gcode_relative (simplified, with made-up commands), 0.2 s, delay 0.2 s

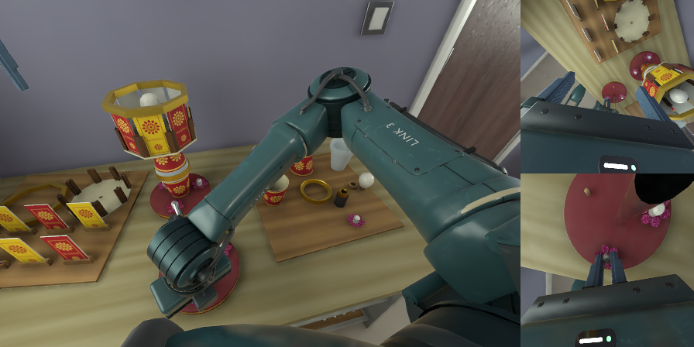R 304 6 39, 18 5 -98, 28 -96 0, 14. L 522 211 373, 0 0 -100, 50 -86 0, 110. Base. Head -24 41. Camera 105 -34 484, 69 -30 -66, -40 -92 0

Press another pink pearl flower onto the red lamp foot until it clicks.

T1 G91 G1 X0.0 Y-0.1 Z2.5 A-0.1 B0.1 C-0.1 S29.8
